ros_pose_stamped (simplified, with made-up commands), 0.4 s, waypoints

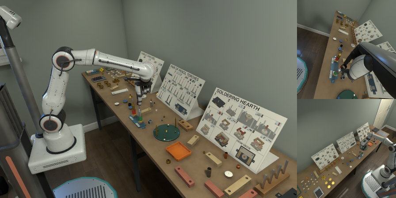R 570 63 186, -11 2 -99, 18 98 0, 9, tips 21 44 176, 22 86 178, 10 64 90, -14 60 79, -31 59 72. Base. Camera 299 -1078 827, 25 84 -48, 95 -31 -7
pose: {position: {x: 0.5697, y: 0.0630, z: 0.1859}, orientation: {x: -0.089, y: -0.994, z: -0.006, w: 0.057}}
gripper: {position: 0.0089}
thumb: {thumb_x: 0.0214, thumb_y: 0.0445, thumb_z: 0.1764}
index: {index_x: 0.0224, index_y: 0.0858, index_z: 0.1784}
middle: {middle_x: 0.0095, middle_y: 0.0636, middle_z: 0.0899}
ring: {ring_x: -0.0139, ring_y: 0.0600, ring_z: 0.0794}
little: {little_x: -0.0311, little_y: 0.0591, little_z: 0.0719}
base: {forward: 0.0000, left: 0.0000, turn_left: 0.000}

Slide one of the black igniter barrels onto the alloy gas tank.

pose: {position: {x: 0.5710, y: 0.0632, z: 0.1409}, orientation: {x: -0.088, y: -0.994, z: -0.006, w: 0.057}}
gripper: {position: 0.0000}
thumb: {thumb_x: 0.0216, thumb_y: 0.0519, thumb_z: 0.1746}
index: {index_x: 0.0234, index_y: 0.0782, index_z: 0.1764}
middle: {middle_x: 0.0095, middle_y: 0.0637, middle_z: 0.0899}
ring: {ring_x: -0.0141, ring_y: 0.0603, ring_z: 0.0792}
little: {little_x: -0.0306, little_y: 0.0591, little_z: 0.0718}
base: {forward: 0.0001, left: -0.0005, turn_left: 0.000}
